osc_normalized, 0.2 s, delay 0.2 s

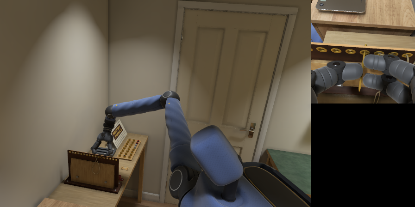R 413 -867 205, 29 63 -72, 91 -42 0, 0, tips 0 -12 159, 15 10 160, -15 11 160. Base. Camera 442 475 1073, -26 -91 -33, -97 25 7

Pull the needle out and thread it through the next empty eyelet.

[0.000, 0.000, 0.000, 0.000, 0.000, 0.000, 1.00, 0.000, 0.001, -0.005, 0.000, 0.000, 0.000, 0.000, -0.010, 0.000, 0.000, 0.000, 0.000]
